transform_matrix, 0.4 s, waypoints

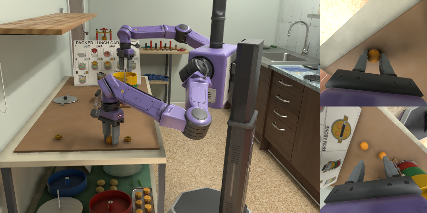R 617 -129 140, 0 1 -100, -96 26 0, 54. L 295 532 28, 0 0 -100, 97 -26 0, 36. Base. Camera -304 1433 536, 38 -86 -33, -91 -41 2
right matrix: -0.263 -0.965 -0.002 0.617 -0.965 0.263 0.007 -0.129 -0.006 0.004 -1.000 0.140; gripper: 0.054
left matrix: 0.256 0.967 0.002 0.295 0.967 -0.256 -0.003 0.532 -0.002 0.003 -1.000 0.028; gripper: 0.036
base: 0.000 0.000 0.000

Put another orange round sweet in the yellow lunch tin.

right matrix: -0.264 -0.965 0.002 0.644 -0.965 0.264 0.003 -0.166 -0.004 -0.001 -1.000 0.066
left matrix: 0.256 0.967 0.002 0.295 0.967 -0.256 -0.003 0.532 -0.002 0.002 -1.000 0.028; gripper: 0.034
